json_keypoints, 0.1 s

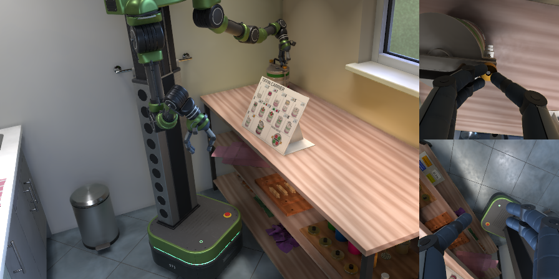R 395 -338 1011, -1 0 -100, -83 -56 1, 48, tips 0 -33 146, 12 32 146, -12 32 147. L 182 863 990, -1 0 -100, 85 -52 -1, 5, tips 0 11 146, 12 -11 148, -12 -13 148. Base. Camera 1292 -1418 1762, -55 70 -45, 81 58 -9
{"right": {"points": [396.1, -337.2, 1130.6, 423.6, -318.8, 1010.3, 367.0, -356.7, 1010.9], "thumb": [0.0, -33.3, 145.5], "index": [11.5, 32.1, 146.5], "middle": [-11.5, 31.9, 146.8]}, "left": {"points": [182.8, 862.6, 1109.9, 192.8, 856.2, 989.8, 171.2, 869.3, 990.0], "thumb": [0.0, 10.6, 145.6], "index": [11.5, -10.9, 147.9], "middle": [-11.5, -12.7, 148.0]}, "base": [0.0, 0.0, 0.000]}

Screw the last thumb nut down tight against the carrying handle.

{"right": {"points": [396.6, -334.7, 1131.5, 424.2, -316.5, 1011.2, 367.2, -354.8, 1011.9], "thumb": [0.0, -33.5, 145.6], "index": [11.5, 32.3, 146.5], "middle": [-11.5, 32.0, 146.8]}, "left": {"points": [183.5, 864.6, 1113.2, 196.7, 860.3, 993.2, 170.2, 867.6, 993.2], "thumb": [0.0, 12.6, 145.1], "index": [11.5, -11.5, 146.7], "middle": [-11.5, -11.8, 146.6]}, "base": [0.0, 0.1, 0.000]}
